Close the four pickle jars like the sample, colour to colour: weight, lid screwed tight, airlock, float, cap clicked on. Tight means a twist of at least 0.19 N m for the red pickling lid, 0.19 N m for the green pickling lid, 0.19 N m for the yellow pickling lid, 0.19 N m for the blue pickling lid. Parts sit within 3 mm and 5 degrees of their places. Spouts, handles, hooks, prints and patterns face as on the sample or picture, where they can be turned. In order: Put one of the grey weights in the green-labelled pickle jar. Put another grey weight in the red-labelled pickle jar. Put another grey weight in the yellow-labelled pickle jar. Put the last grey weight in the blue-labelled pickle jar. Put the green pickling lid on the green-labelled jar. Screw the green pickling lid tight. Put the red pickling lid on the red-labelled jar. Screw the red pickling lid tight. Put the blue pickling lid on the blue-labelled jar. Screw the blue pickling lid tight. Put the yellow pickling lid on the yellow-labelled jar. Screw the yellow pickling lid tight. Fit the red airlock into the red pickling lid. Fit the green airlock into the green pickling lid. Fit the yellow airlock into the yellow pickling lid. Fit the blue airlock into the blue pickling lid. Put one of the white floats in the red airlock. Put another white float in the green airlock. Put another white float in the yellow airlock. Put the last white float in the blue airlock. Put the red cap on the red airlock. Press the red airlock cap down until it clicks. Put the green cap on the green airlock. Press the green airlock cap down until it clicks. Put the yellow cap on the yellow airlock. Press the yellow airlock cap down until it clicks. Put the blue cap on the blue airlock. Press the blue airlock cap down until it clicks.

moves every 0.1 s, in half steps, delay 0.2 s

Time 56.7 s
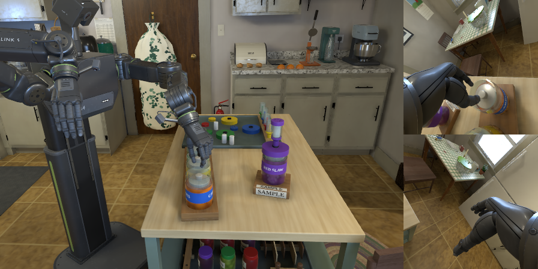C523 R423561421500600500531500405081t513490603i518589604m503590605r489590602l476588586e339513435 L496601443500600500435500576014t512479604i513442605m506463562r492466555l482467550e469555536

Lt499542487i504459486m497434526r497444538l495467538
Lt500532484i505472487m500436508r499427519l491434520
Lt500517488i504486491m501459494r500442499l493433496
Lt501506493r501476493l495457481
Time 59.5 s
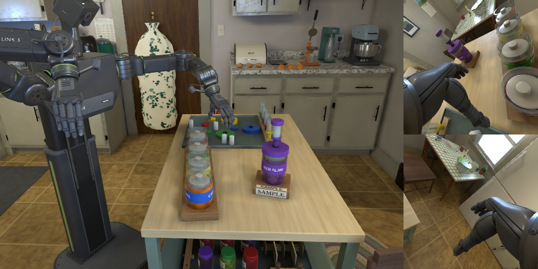C523 R423561421500600500531500405081t513490603i518589604m503590605r489590602l476588586e339513435 L517604535500600500443500582080t513519599i518403599m503402601r490402597l476405581e476556624

L530516647502504500500
L529528645502506500500
L527552635
L525572621500506500500
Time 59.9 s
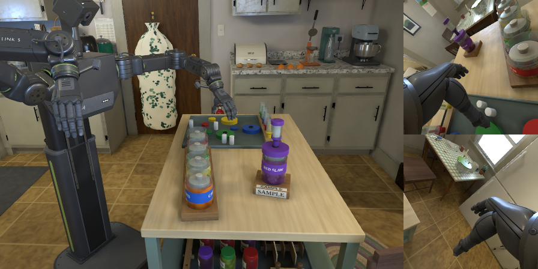C523 R423561421500600500531500405081t513490603i518589604m503590605r489590602l476588586e339513435 L522605557500600499445501583080t513519599i518403599m503402601r490402597l476405581e466556638

L518596594
L514606568500504500500
L507598540
L502578520502502498500
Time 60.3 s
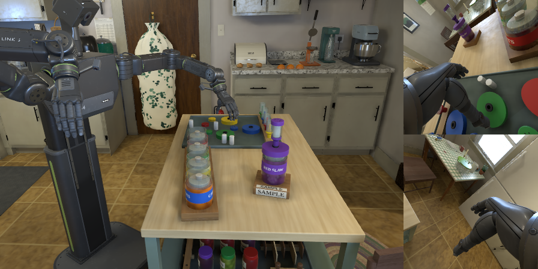C523 R423561421500600500531500405081t513490603i518589604m503590605r489590602l476588586e339513435 L526615576500600499447501585080t513519599i518403599m503402601r490402597l476405581e460557644

L498550508
hold
hold
hold
